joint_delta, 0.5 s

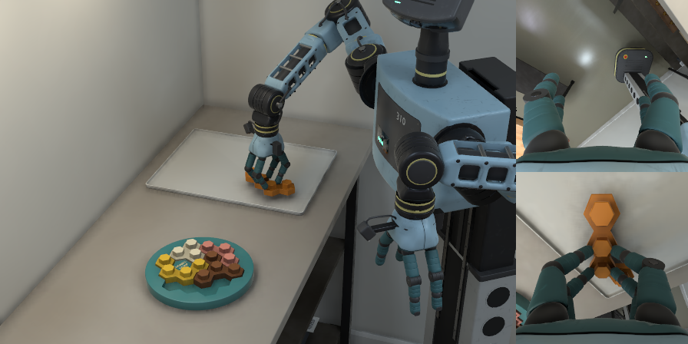R joints 67 108 -97 135 -106 65 12, 267 -394 49, 0 0 -100, -95 -32 0, 21, tips 19 -18 131, 19 19 131, -19 20 131, -19 -19 131. L joints 48 123 -28 128 -58 95 -72, 279 401 319, 0 0 -100, 0 -100 0, 112, tips 19 66 131, 19 -66 131, -19 -66 131, -19 66 131. Torso joints 778. Base. Camera 819 1384 1174, -24 -82 -51, -96 29 -1

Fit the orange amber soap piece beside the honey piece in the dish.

R535336596500549633558484t500507498i500488496m500487496r500513495 B500500500
